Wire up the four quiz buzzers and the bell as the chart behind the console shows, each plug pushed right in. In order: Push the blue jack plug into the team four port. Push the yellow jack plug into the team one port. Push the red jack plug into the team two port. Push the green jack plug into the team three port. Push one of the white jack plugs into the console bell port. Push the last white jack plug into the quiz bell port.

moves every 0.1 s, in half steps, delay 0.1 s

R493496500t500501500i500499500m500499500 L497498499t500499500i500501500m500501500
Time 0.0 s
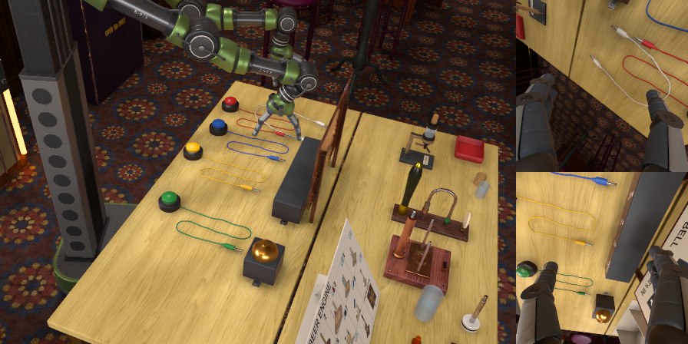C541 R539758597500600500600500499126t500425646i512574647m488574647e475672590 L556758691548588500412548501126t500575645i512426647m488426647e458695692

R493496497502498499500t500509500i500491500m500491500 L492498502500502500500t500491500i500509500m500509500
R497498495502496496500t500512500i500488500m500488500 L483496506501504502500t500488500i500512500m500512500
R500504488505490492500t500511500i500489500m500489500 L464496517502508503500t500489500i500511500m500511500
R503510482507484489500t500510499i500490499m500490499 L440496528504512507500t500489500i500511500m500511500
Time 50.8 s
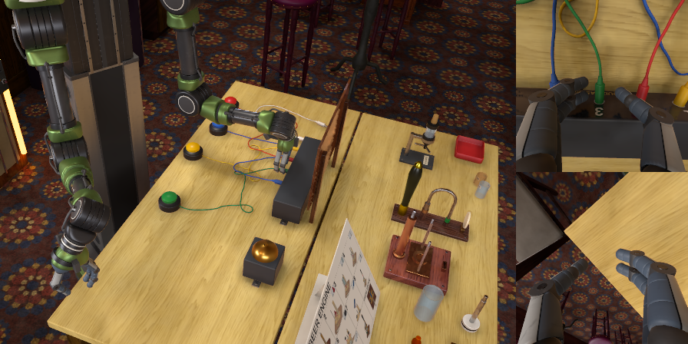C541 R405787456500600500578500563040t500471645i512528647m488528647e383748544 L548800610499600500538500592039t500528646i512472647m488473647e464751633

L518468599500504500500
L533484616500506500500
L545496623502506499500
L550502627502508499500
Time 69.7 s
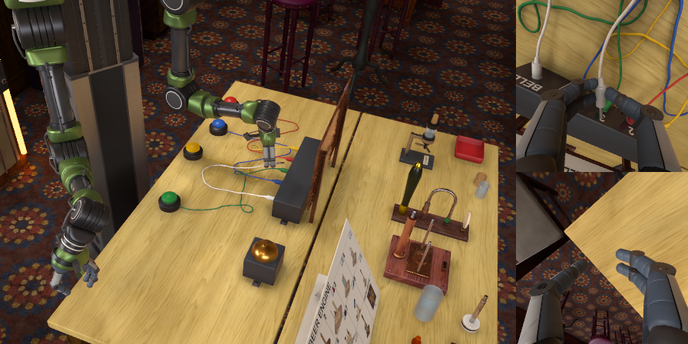C541 R405787456500600500578500563040t500471645i512528647m488528647e383748544 L534796602512598483501517599008t500511643i512487645m488486645e454751638

L451500363487530498500
L451500363488530500500
L454498364489528502500
L452498365490528504500
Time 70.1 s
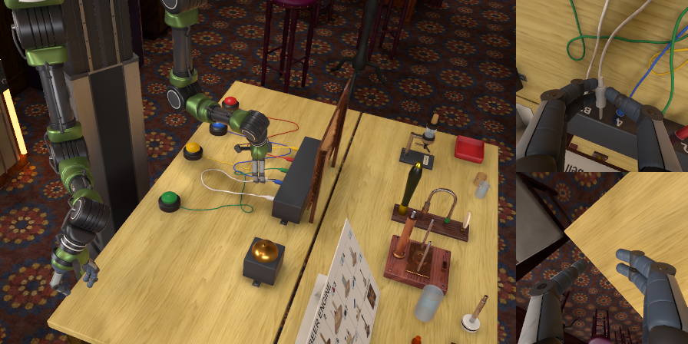C541 R405787456500600500578500563040t500471645i512528647m488528647e383748544 L525796577510596475520523595008t500511643i512487645m488487645e458751636

L454498364492528502500
L451498363493528504500
L451498363496526505500
L451498363499524506500
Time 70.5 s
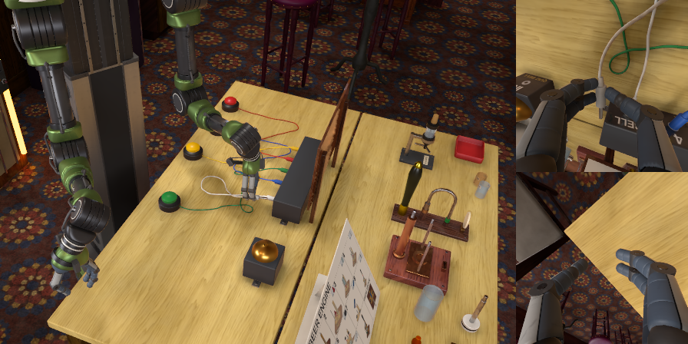C541 R405787456500600500578500563040t500471645i512528647m488528647e383748544 L518796555504595471533527590008t500511643i512487645m488487645e464750626

L451498363499520506500
L451498363499516506500
L452498365501512506500
L452504368507508507500
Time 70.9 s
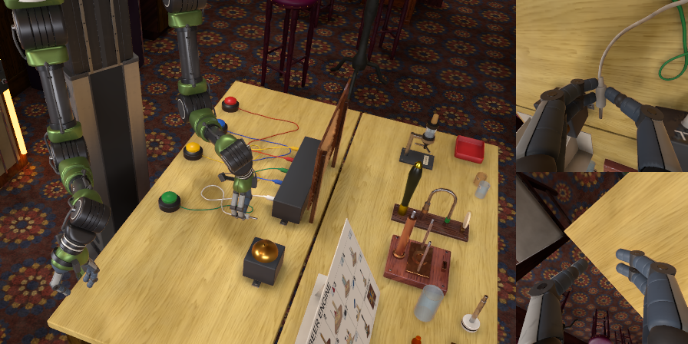C541 R405787456500600500578500563040t500471645i512528647m488528647e383748544 L511796536499596470541527587008t500511643i512487645m488487645e468748615

L456514375512502509500
L466530399515498509500
L479542428517494508500
L490540461t500475487i500525487m500524488
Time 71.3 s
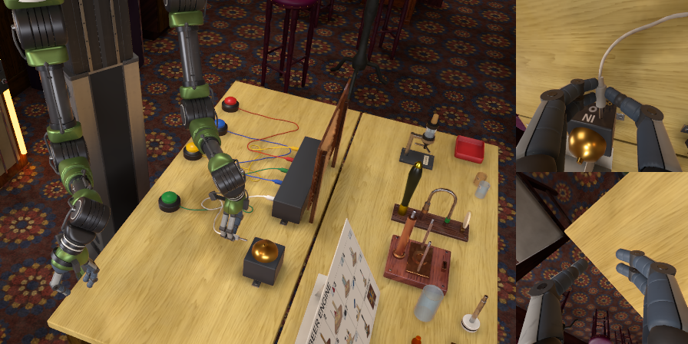C541 R405787456500600500578500563040t500471645i512528647m488528647e383748544 L504799516494597476543524587008t500511643i512487645m488486645e472741596

L497532483
L500520496
L500512500
L501506502
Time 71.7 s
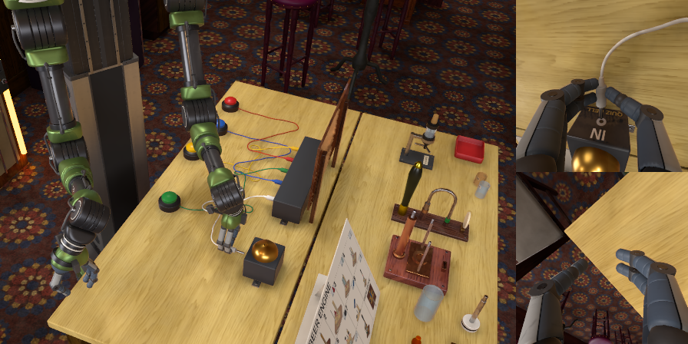C541 R405787456500600500578500563040t500471645i512528647m488528647e383748545 L503805511492598481540520589008t500512643i512487645m488487645e474736588

hold
hold
hold
hold
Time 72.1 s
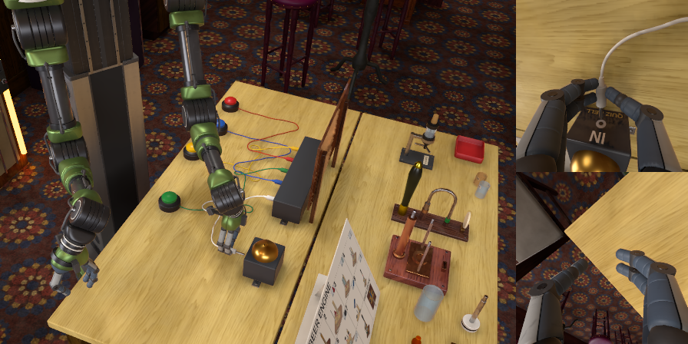C541 R405787456500600500578500563040t500471645i512528647m488528647e383748545 L503806511492598481540521589008t500512643i512487645m488487645e474736588

hold
hold
hold
L500498504
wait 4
L504498500
L509498499
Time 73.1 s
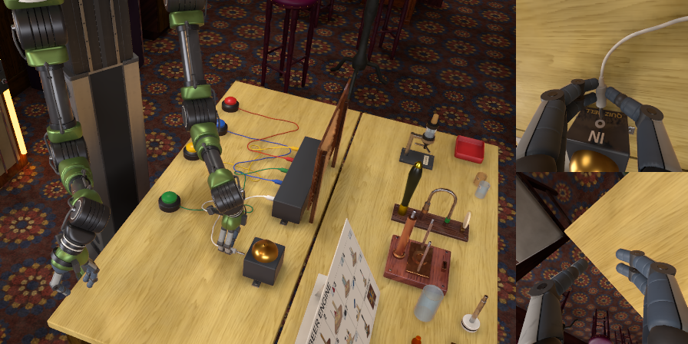C541 R405787456500600500578500563040t500471645i512528647m488528647e383748545 L503806511492598481540521589008t500512643i512487645m488487645e474736588

L514498496
L517500497
L520500495
L523498495
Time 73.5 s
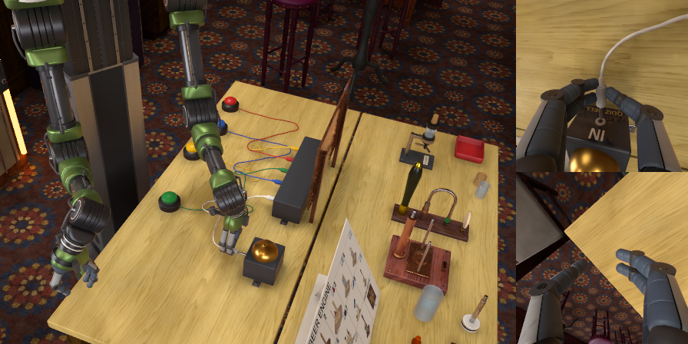C541 R405787456500600500578500563040t500471645i512528647m488528647e383748545 L505806510492598481540521589008t500512643i512487645m488487645e475735587

L526498493
L528498492
L533498492
L536498490
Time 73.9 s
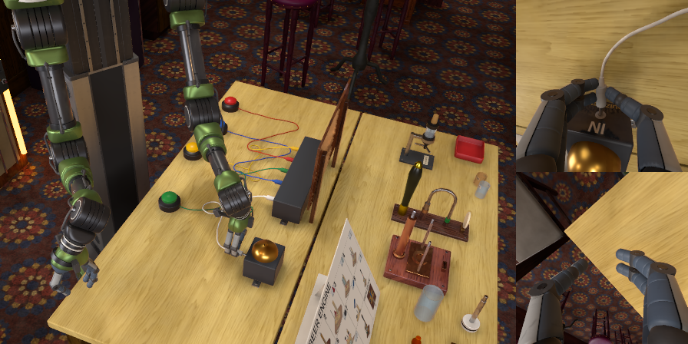C541 R405787456500600500578500563040t500471645i512528647m488528647e383748545 L509806509491598481540521589008t500512643i512487645m488487645e477733584

L542498488
L542498488
L542496488t500472483i500523489m500522489
hold
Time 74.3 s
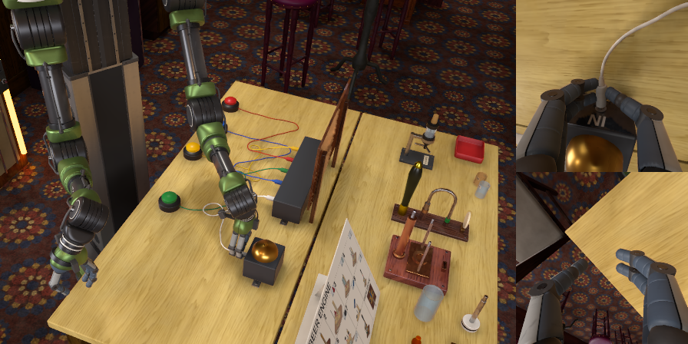C541 R404787456500600500578500563040t500471645i512528647m488528647e383748544 L512806507491598481541521589008t500512643i512487645m488487645e480730581

L517498497
L509498499
L503498501
L498498504
